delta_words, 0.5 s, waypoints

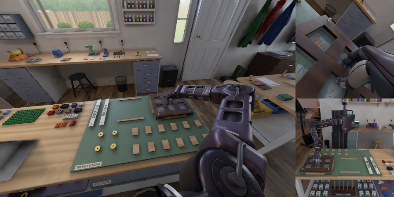R 167 524 558, 2 100 1, -14 0 99, 19, tips 12 23 104, 20 55 105, 5 55 105, -9 35 47, -18 35 43. Base. Camera 564, 0 65 76, 100 0 0

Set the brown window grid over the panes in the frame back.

R up 1 open 20t500487500i500513500m500513500r500500503l500498502 B500500500
